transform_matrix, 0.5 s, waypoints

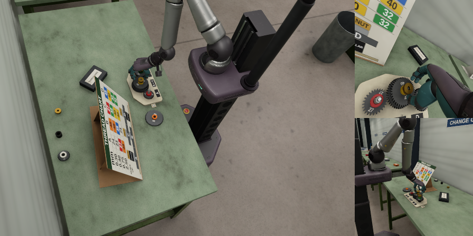R 362 -145 76, 0 1 -100, 91 -42 0, 38, tips 13 20 124, 24 74 125, 7 74 125, -10 40 66, -21 39 60. Base. Camera 723 670 1335, -32 -37 -87, -91 37 18
matrix: 0.421 0.907 0.005 0.362 0.907 -0.421 0.007 -0.145 0.008 0.001 -1.000 0.076; gripper: 0.038; thumb: 0.013 0.020 0.124; index: 0.024 0.074 0.125; middle: 0.007 0.074 0.125; ring: -0.010 0.040 0.066; little: -0.021 0.039 0.060
base: 0.000 0.000 0.000

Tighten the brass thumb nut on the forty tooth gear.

matrix: 0.425 0.905 0.003 0.358 0.905 -0.425 0.007 -0.131 0.007 0.000 -1.000 0.076; gripper: 0.037; thumb: 0.015 0.023 0.125; index: 0.023 0.072 0.125; middle: 0.006 0.071 0.125
